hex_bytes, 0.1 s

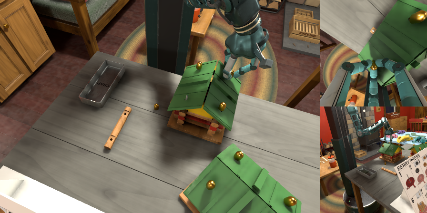R 227 443 433, 0 100 0, -97 0 24, 11, tips 0 -13 152, 12 7 152, -13 7 152. Base. Camera 590, 2 82 57, 100 -2 0

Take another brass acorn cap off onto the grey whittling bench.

7FD7FC797800800800CCC80081F7E07D87EE7BD8217EC7C6800800800
